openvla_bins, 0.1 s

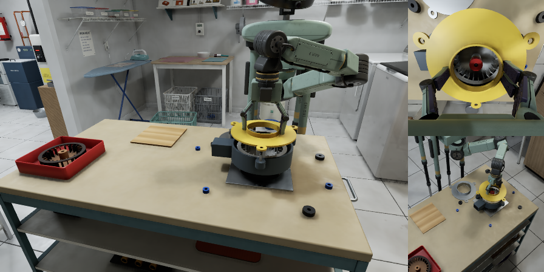R 183 -24 753, 3 91 42, 97 8 -23, 100. Base. Camera 456, -3 -91 -42

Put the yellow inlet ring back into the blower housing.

128 131 129 128 128 128 190 128 128 128
